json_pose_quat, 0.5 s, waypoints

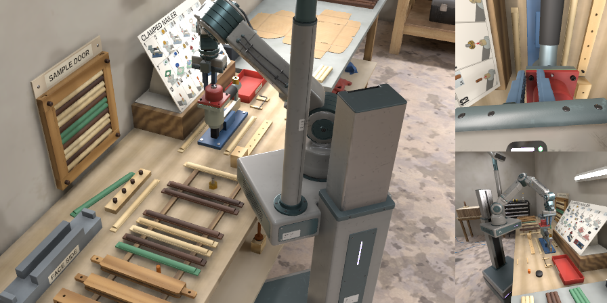R 542 191 191, 0 0 -100, -61 -80 0, 17. Base. Camera -1114 655 1179, 77 -24 -59, -31 -95 -1
{"arm": {"position": [0.542, 0.191, 0.191], "rotation": [0.002, -0.948, 0.319, 0.001], "gripper": 0.017}, "base": [0.000, 0.000, 0.000]}

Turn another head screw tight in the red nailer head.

{"arm": {"position": [0.542, 0.195, 0.190], "rotation": [-0.002, -0.993, -0.118, 0.001], "gripper": 0.012}, "base": [0.000, 0.000, -0.001]}
